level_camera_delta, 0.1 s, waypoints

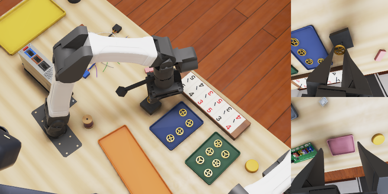R 322 1276 374, 0 100 -5, -63 4 78, 75. L -13 1327 706, 4 100 1, -21 0 98, 23. Camera 2191, -2 88 47, 100 2 0

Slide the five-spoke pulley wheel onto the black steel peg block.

L499501503500500500490
